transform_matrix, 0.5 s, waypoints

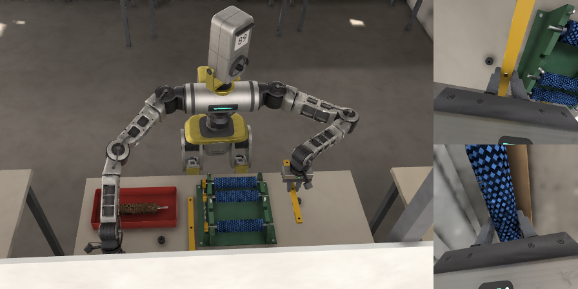R 640 -436 841, 44 1 -90, -90 -1 -44, 46. L 377 258 966, 0 0 -100, -4 -100 0, 21. Base. Camera 1327 -186 2346, -65 9 -75, 10 99 3
right matrix: 0.016 -0.900 0.435 0.640 -1.000 -0.014 0.008 -0.436 -0.001 -0.435 -0.900 0.841; gripper: 0.046
left matrix: 0.999 -0.035 -0.001 0.377 -0.035 -0.999 -0.001 0.258 -0.001 0.001 -1.000 0.966; gripper: 0.021
base: 0.000 0.000 0.000

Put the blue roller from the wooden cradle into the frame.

right matrix: 0.016 -0.900 0.435 0.638 -1.000 -0.014 0.007 -0.433 -0.001 -0.435 -0.900 0.895; gripper: 0.036
left matrix: 0.999 -0.035 -0.001 0.377 -0.035 -0.999 -0.001 0.258 0.000 0.001 -1.000 0.967; gripper: 0.000
